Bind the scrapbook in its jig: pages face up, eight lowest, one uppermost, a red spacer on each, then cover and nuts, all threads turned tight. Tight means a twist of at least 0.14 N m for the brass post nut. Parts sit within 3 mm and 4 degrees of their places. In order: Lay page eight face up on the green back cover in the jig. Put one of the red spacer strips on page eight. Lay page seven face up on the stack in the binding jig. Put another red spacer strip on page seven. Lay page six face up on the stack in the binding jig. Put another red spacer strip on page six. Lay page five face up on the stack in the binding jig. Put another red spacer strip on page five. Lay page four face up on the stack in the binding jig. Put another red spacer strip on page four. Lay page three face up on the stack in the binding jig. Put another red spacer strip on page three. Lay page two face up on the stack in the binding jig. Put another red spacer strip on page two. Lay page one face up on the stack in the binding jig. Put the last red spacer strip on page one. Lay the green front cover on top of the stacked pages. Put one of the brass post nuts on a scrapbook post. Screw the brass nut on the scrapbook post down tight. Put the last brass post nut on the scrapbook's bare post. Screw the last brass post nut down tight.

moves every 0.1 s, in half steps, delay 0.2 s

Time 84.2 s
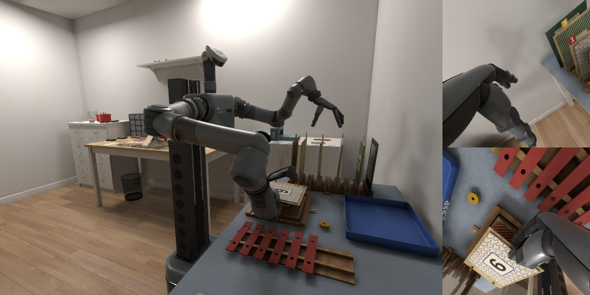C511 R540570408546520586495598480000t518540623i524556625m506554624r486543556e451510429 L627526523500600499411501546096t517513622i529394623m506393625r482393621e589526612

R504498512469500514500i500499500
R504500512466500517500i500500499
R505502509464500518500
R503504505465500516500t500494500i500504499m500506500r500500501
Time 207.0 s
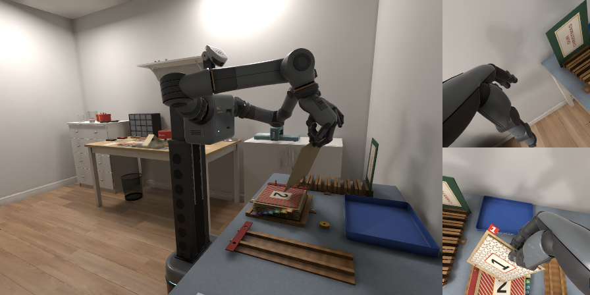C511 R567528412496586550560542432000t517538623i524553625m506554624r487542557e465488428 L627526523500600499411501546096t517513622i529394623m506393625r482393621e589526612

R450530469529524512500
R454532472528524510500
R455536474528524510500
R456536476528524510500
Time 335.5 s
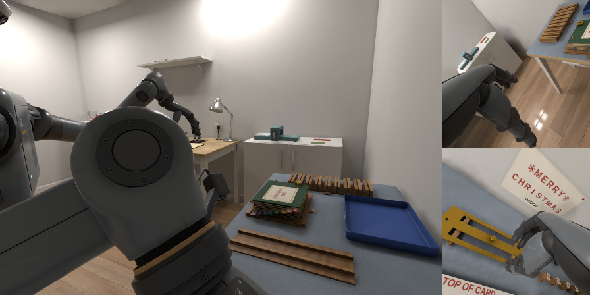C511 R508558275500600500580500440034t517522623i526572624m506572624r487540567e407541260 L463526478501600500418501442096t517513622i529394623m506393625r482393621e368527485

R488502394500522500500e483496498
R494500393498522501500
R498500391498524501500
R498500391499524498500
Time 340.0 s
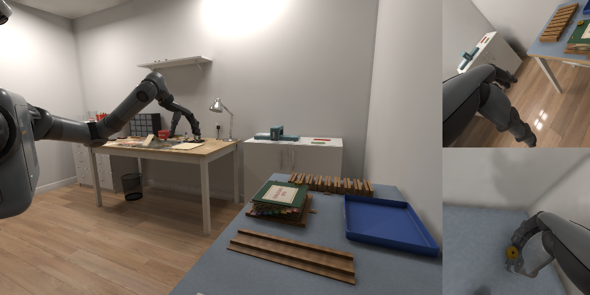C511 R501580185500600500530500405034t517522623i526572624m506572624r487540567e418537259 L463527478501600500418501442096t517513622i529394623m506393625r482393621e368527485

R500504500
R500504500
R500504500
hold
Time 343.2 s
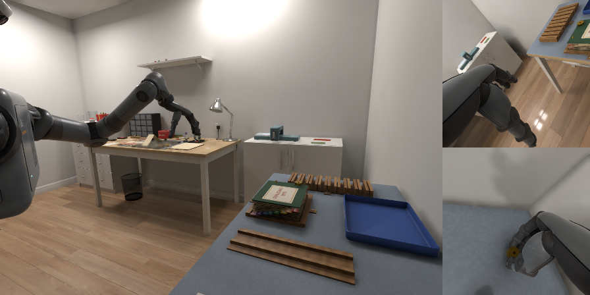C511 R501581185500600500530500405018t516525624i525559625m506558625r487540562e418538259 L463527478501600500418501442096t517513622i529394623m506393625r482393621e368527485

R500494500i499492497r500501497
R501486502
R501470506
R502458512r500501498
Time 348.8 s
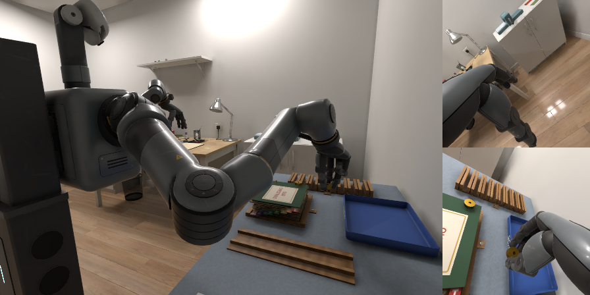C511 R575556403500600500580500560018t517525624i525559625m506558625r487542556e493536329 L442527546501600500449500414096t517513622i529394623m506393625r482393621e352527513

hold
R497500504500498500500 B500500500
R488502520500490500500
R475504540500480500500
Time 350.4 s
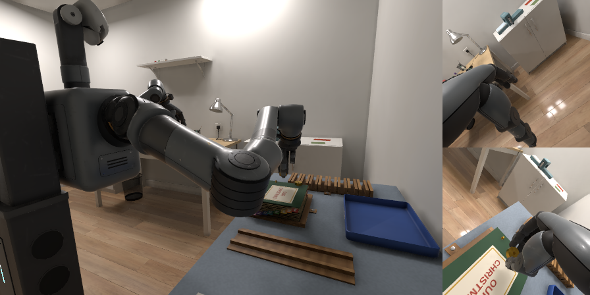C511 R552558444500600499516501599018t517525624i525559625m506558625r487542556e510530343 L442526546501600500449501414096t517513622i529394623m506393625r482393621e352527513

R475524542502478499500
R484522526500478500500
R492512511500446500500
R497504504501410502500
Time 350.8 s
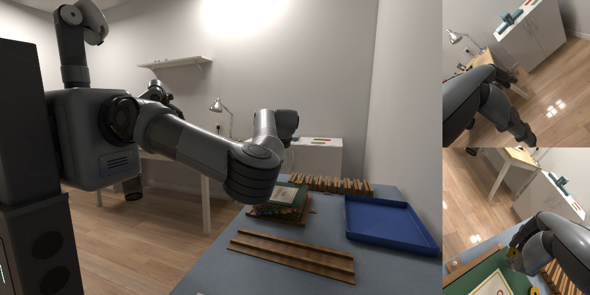C511 R546563453500600499496501600018t517525624i525559625m506558625r487542556e514530349 L442527546501600500449501414096t517513622i529394623m506393625r482393621e352527513

R501500502501392502500
R501498502503388501500
R500498500502386499500
R498498501500386500500e529478600
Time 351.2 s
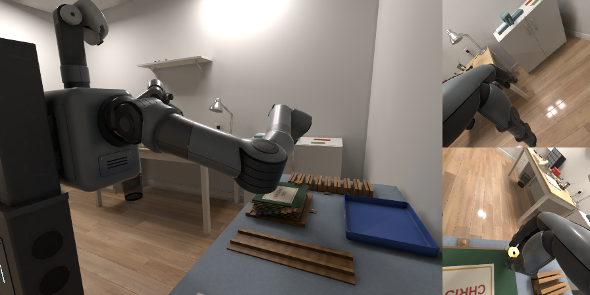C511 R546564454500600500439500579018t517525624i525559625m506558625r487542556e519530359 L442526546501600500449501414096t517513622i529394623m506393625r482393621e352527513

R498498501498386501500e530448593
R500498500500388500500e525436584
R502498499500400500500t501515496i500493497r500501500e515438564
R500498500499410498500e511430551
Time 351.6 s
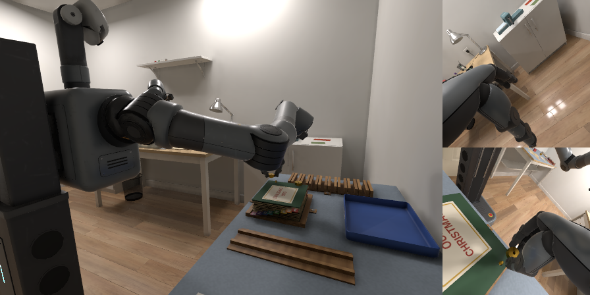C511 R546564454500600500400500496018t517525624i525559625m506558625r487542556e527521384 L442527546501600500449501414096t517513622i529394623m506393625r482393621e351527513

R499500498499412498500e507424544
R501500497500408500500e504420543
R499500498500414500500e500436534
R499500498500448500500
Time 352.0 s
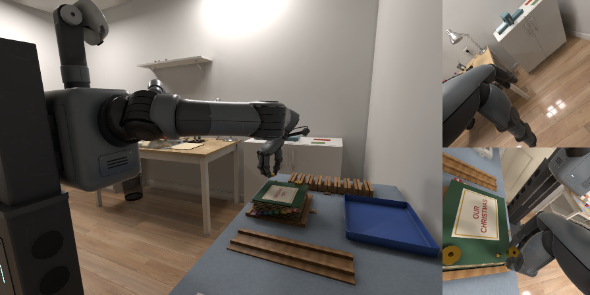C511 R546564454500600500419500441018t517525623i525560625m506558625r486543556e528510392 L442526546501600500449501414096t517513622i529394623m506393625r482393621e351527513

R499500498
hold
hold
hold
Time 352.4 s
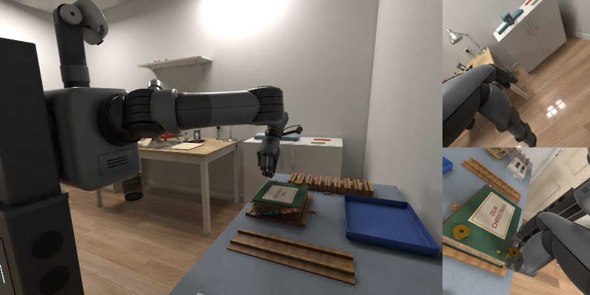C511 R546564454500600500442500419018t517525623i525560625m506558625r486543556e528502396 L442527546501600500449501414096t517513622i529394623m506393625r482393621e351527513

R502502499e500490504
R504502495e500486504
R506502495e500492500
R508502494e501492502
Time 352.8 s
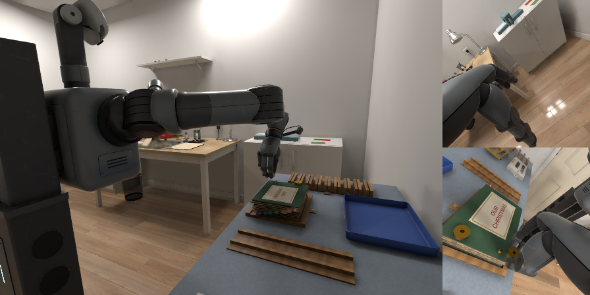C511 R546564454500600500441500419018t517525623i525560625m506558625r486543556e528500396 L442527546501600500449501414096t517513622i529394623m506393625r482393621e352527513

R508502494e501492502
R508502494
R508504494
R508504494
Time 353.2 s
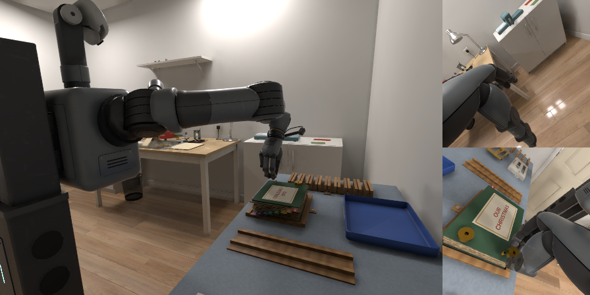C511 R548565452500600500441500419018t517525623i525560625m506558625r486543556e528499396 L442526546501600500449501414096t517513622i529394623m506393625r482393621e351527513

R508502494
R507502496
R505504497
R502506499
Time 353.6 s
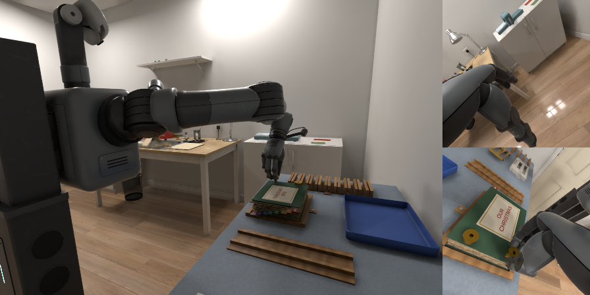C511 R550565451500600500441500419018t517525623i525560625m506558625r486543556e528499395 L442527546501600500449501414096t517513622i529394623m506393625r482393621e351527513

R499504498
R499504498
hold
R500504500
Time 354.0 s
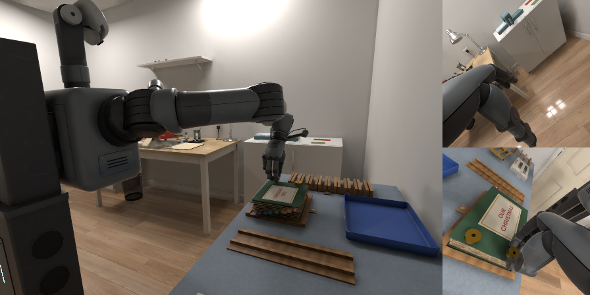C511 R550567451500600500441500419018t517525623i525560625m506558625r486543556e528500395 L442527546501600500449501414096t517513622i529394623m506393625r482393621e351527513

hold
R500504500
R500504500
hold
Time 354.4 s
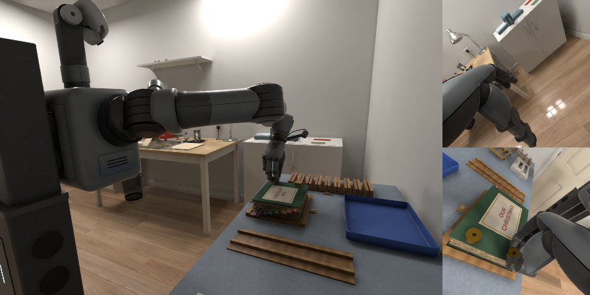C511 R550567451500600500441500419018t517525623i525559625m506558625r486543556e528500396 L442527546501600500449501414096t517513622i529394623m506393625r482393621e351527513

R500500500
hold
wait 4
R500500500499508498500
R499500498499546498500
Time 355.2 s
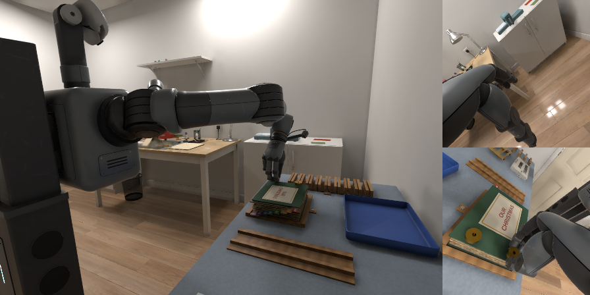C511 R550567451500600500441500419018t517525623i525559625m506558625r486543556e528500396 L442527546501600500449501414096t517513622i529394623m506393625r482393621e351527513

R497502499500582500500
R498502501500600500500i500494499m500493497
R498502501500602500500
R498502501500604500500
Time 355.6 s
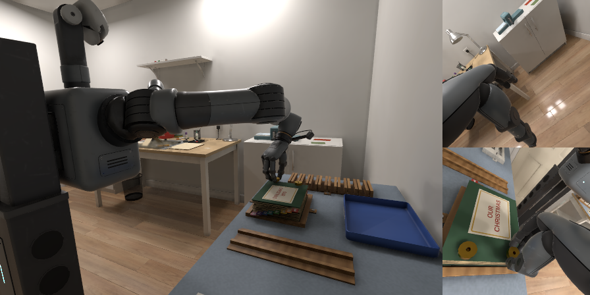C511 R550567451501600500410500457018t516525623i525559625m506558625r486543556e529500392 L442527546501600500449501414096t517513622i529394623m506393625r482393621e351527513

R498502501500604500500
R498500501500602500500
R500502500500604500500
R500502500502604499500
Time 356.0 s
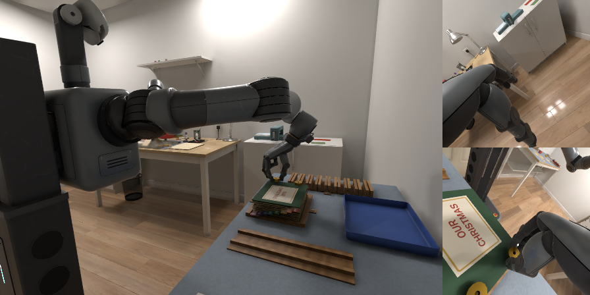C511 R550567452501600499403501523018t516525623i525559625m506558625r486543556e528498382 L442527546501600500449501414096t517513622i529394623m506393625r482393621e351527513

R500500500502604499500
R500502500500604500500
R502502499500602500500
R503504496501602497500
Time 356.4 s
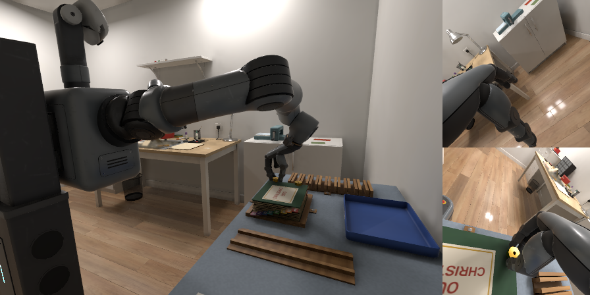C511 R550567452500600499454501589018t516525623i525559625m506559625r486543556e522488362 L442527546501600500449501414096t517513622i529394623m506393625r482393621e351527513

R503506494501590488500
R496514484496572484500
R500510482490566480500t502513497i499491497m500492496
R505500488492584484500
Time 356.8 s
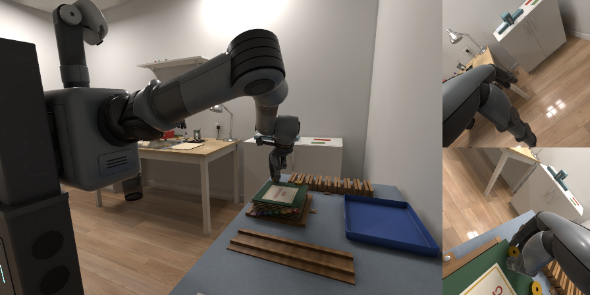C511 R551567452506600497516502599018t517527623i525562626m506560625r486543556e516482354 L441527546501600500449501414096t517513622i529394623m506393625r482393621e351527513

R503500496507620501500t501509498m500488495 L503498496
R501502502523644513500
R501502502520636508500i499486496m500491496 L501498497
R501502502507614501500 L498500501
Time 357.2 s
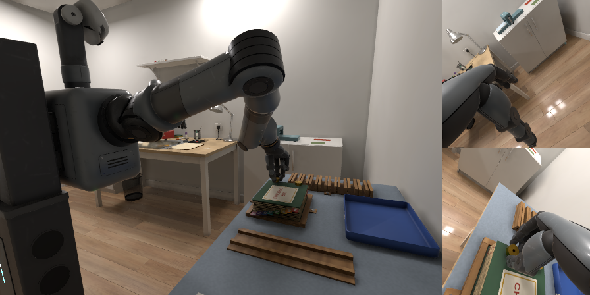C511 R551567452504600494575501567016t518528623i525563626m506558625r486543556e516483354 L442527546501600500449501414096t517513622i529394623m506393625r482393621e351527513

R498502501499604498500t501512497i499489496m500494497
R498502501497602499500
R498502501497602499500t502514497i499492497m500496498 L498500501
R498500501497602499500
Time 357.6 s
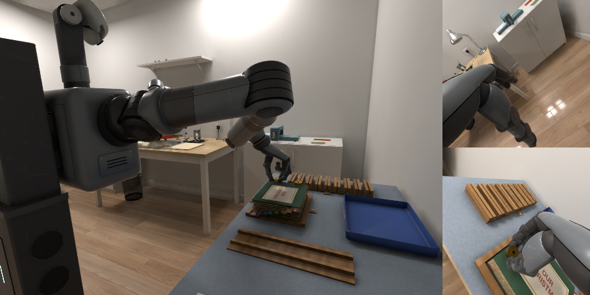C511 R551567451499600501599501486016t516526623i525560625m506556624r486543556e524493364 L442526546501600500449501414096t517513622i529394623m506393625r482393621e352527513

R498500501496602497500
R498502501496572497500
R499500503497530499500
R500500500
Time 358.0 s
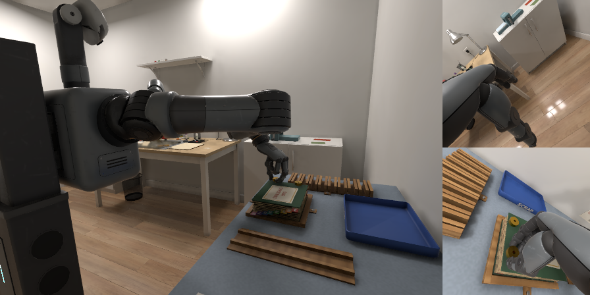C511 R551568451500600500562500422017t516526623i525560625m506557624r486543556e528506382 L441527546501600500449501414096t517513622i529394623m506393625r482393621e351527513

R501502497500502500500 L502500499
Rt503510498i499492498m500496499 L502500499
Rt503508498i500493498m500497499
Rt501504499i500497499m500498499 L502500499
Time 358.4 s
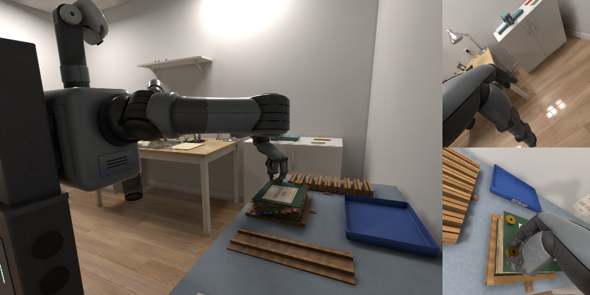C511 R551568451500600500559500419017t516526623i525561625m506557624r486543556e529507383 L441526546501600500449501414096t517513622i529394623m506393625r482393621e351527513

Rt499500500i500500499m500500499
Rt499500500i500501500m500501500
Rt500499500i500502500m500502500
Rt500498500i500503500m500503500
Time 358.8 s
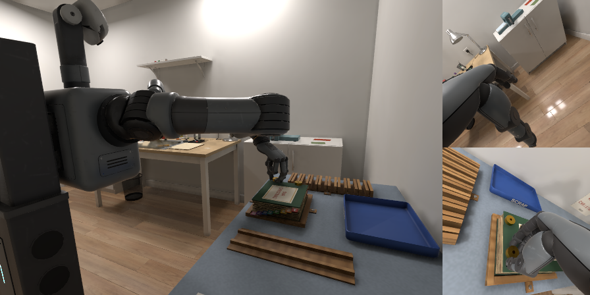C511 R551568451500600500559500419019t515524623i525561625m506558624r486543556e529507383 L442527546501600500449501414096t517513622i529394623m506393625r482393621e351527513

Rt500497500i500504500m500505500
Rt501495500i501509500m500510501r500498504
Rt501497500i501507500m500509501r500497506
Rt501500500i500504499r500498507
R498498501500498500500t501503500r500500506
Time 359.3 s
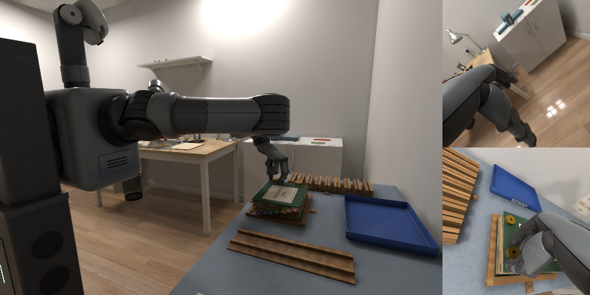C511 R551568451500600500559500419028t516521623i525566625m506564624r486543557e529507383 L442527546501600500449501414096t517513622i529394623m506393625r482393621e351527513

R498500501500466500500t500504500r500500504
R500500500500424500500
R499500498501398502500t500501500r500500501e487450423
R497498499503390501500r500500501
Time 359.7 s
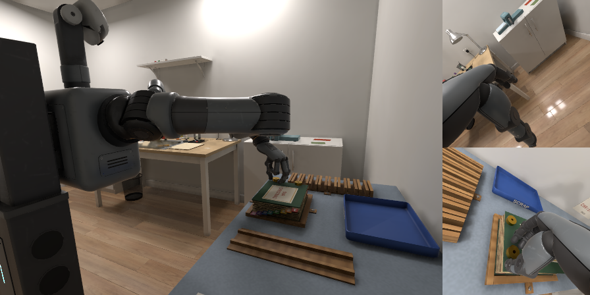C511 R551568451500600500567500426032t517522623i526570624m506569625r487541565e528506381 L442527546501600500449501414096t517513622i529394623m506393625r482393621e351527513

R497498499503388501500
R498500501503390501500
R498500501503388501500
R497500499501388502500
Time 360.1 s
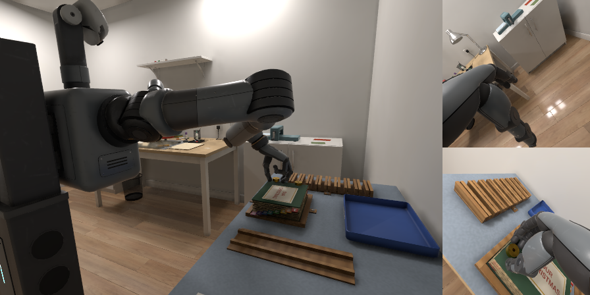C511 R551568451500600499600500504031t517523623i526570624m506570625r487540567e522491361 L442526546501600500449501414096t517513622i529394623m506393625r482393621e352527513

R497498499502402499500
R500498500503418501500
R499500498501428502500
R502498499503432501500
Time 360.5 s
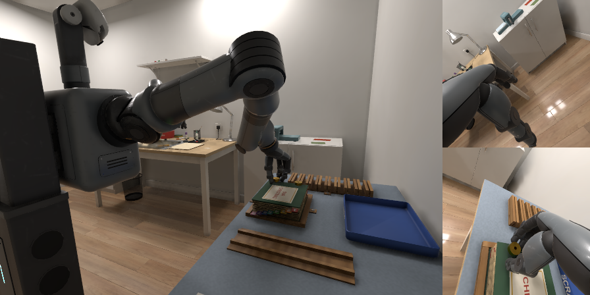C511 R550568451500600499574500567031t517523623i526570624m506570625r487540567e516483354 L442526546501600500449501414096t517513622i529394623m506393625r482393621e352527513

R502498499503440501500m500501500
R500498500500444500500
R500500500500444500500
R498498501500456500500
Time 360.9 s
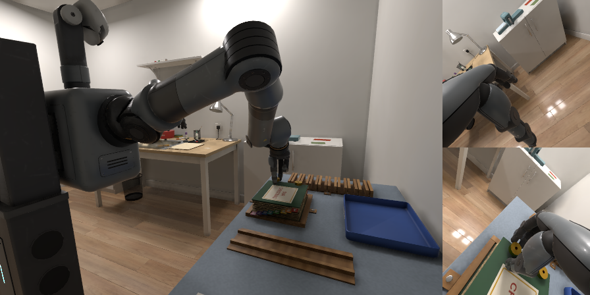C511 R550568451500600500534500594031t517523623i526571624m506570625r487540567e514480353 L442527546501600500449501414096t517513622i529394623m506393625r482393621e352527513

R496498502501478502500
R497500499
hold
hold
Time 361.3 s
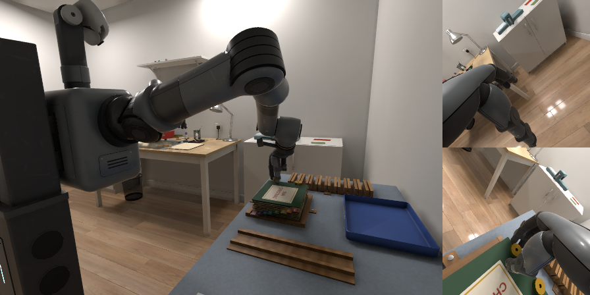C511 R550568451500600500505500600031t517523623i526571624m506570625r487540567e516482354 L442527546501600500449501414096t517513622i529394623m506393625r482393621e352527513

R501502497499470498500
R501502497499442498500
R501498502501430502500
R501498502501414502500
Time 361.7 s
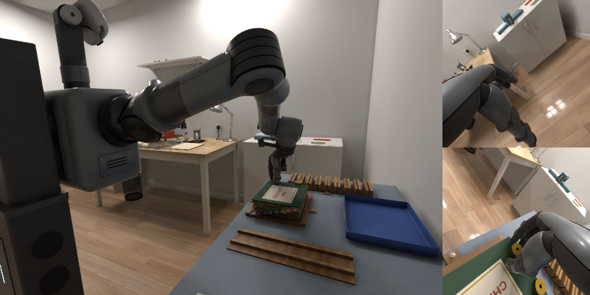C511 R550568451501600500490500600031t517523623i526571624m506571625r487540567e518484356 L442526546501600500449501414096t517513622i529394623m506393625r482393621e352527513

R500498500500396500500e538548564
R500500500500388500500
R503500501500386500500
R504502498498388501500
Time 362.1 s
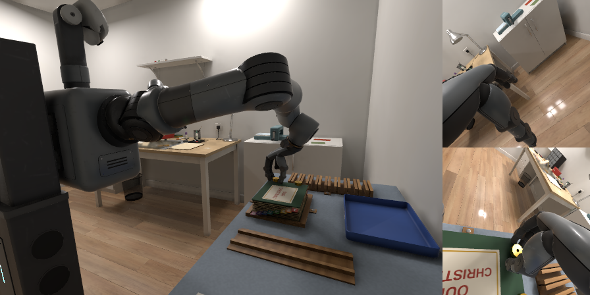C511 R550568451500600500438500579031t517523623i526571624m506571625r487540567e523491364 L442526546501600500449501414096t517513622i529394623m506393625r482393621e352527513

R504500498497388499500e513534590
R502500499499386498500
R503498501499386498500
R503500501499386498500
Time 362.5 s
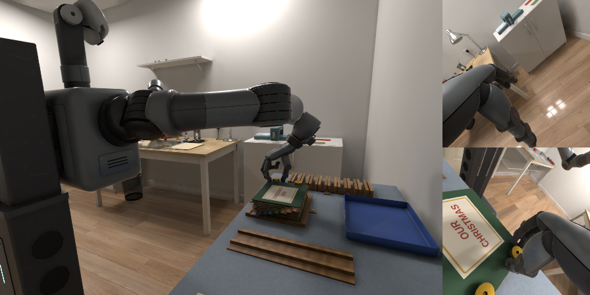C511 R551568451499600501400499497031t517523623i526571624m506571625r487540567e529502386 L442527546501600500449501414096t517513622i529394623m506393625r482393621e352527513

R503500501499390498500e500496543
R502500499498424496500
R502498499498468496500
hold
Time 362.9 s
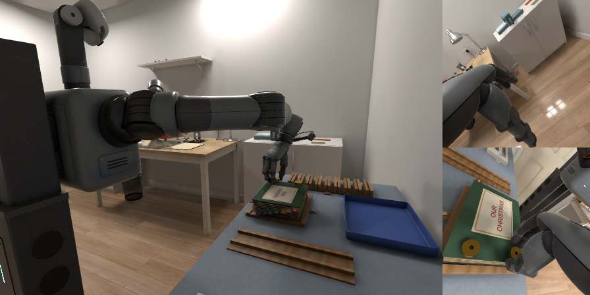C511 R551568451499600501427499431031t517523623i526571624m506571625r487540567e529504394 L442527546501600500449501414096t517513622i529394623m506393625r482393621e351527513

hold
hold
hold
R499500503
